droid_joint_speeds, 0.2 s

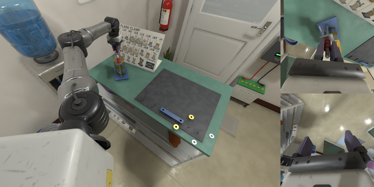R joints 100 62 -89 109 98 -98 47, 479 -336 299, 0 0 -100, 0 -100 0, 94. L joints 88 113 -94 58 -87 85 -169, 85 879 196, 1 2 -100, 92 -40 0, 20. Torso joints 411. Base. Head 83 53. Camera 169 74 672, 7 60 -80, 99 -12 0

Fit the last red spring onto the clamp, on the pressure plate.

[0.00, 0.00, 0.00, 0.00, 0.00, 0.00, 0.00, 0.00, 0.02, -0.01, -0.09, 0.00, 0.03, -0.06, 0.00, 1.00, 0.000, 0.000, 0.000, 0.00, 0.00, 0.00]
